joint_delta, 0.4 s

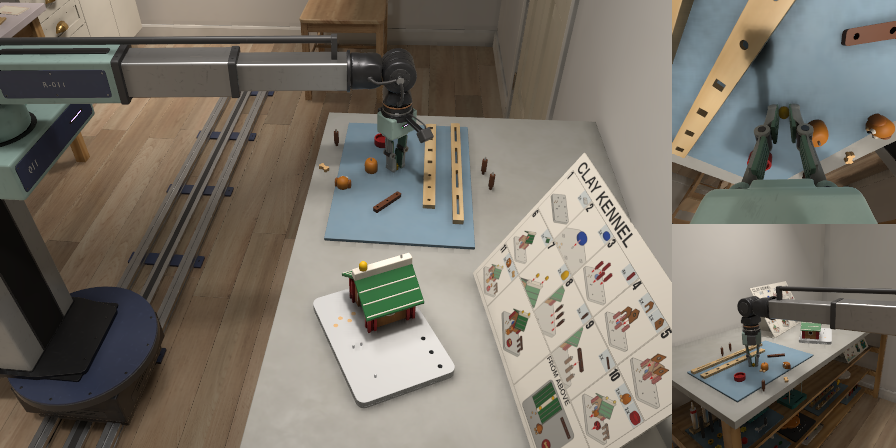R joints -8 88 202 201 0 -88 53, 906 115 26, 0 0 -100, -72 -70 0, 13. Torso joints 615. Camera 936 -1012 826, -12 74 -66, 99 12 -4

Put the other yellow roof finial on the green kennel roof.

R537533499499500467461496
